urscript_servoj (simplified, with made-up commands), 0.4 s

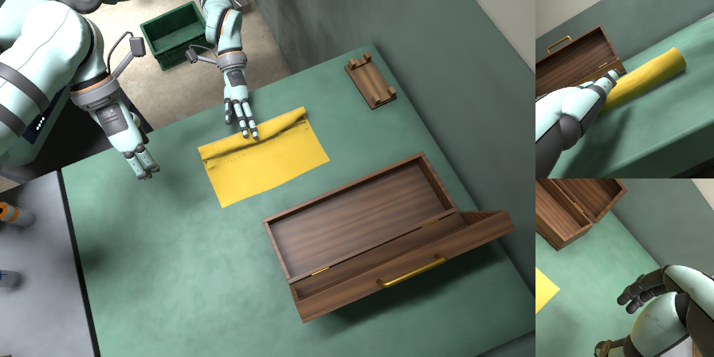R joints 154 51 -93 109 -127 137 -99, 486 -80 167, 0 0 -100, 63 -78 0, 44, tips 12 11 105, 18 67 105, 3 68 105. L joints 51 60 -23 121 91 -53 28, 542 97 -21, 3 -51 -86, -69 61 -39, 26, tips 47 -87 62, 23 -121 81, 5 -132 82. Torso joints 73. Base. Camera 796 -227 700, -19 28 -94, 95 31 -10
right: servoj([2.6803, 0.8856, -1.6283, 1.9091, -2.2165, 2.3909, -1.7267])
right: rq_move(117)
right: set_thumb([0.012, 0.011, 0.105])
right: set_index([0.018, 0.067, 0.105])
right: set_middle([0.003, 0.068, 0.105])
left: servoj([0.8948, 1.0470, -0.4014, 2.1061, 1.5967, -0.9267, 0.4911])
left: rq_move(171)
left: set_thumb([0.047, -0.087, 0.062])
left: set_index([0.023, -0.121, 0.081])
left: set_middle([0.005, -0.132, 0.082])
set_torso([0.073])
set_base([0.000, 0.000, 0.0000])

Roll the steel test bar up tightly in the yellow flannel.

right: servoj([2.6809, 0.8862, -1.6286, 1.9079, -2.2164, 2.3907, -1.7282])
right: set_thumb([0.013, 0.011, 0.104])
left: servoj([1.0516, 0.8942, -0.5184, 1.9482, 1.5106, -0.9641, 0.5251])
left: rq_move(181)
left: set_thumb([0.047, -0.088, 0.062])
left: set_index([0.022, -0.120, 0.082])
left: set_middle([0.003, -0.125, 0.089])
set_base([0.000, 0.000, 0.0001])
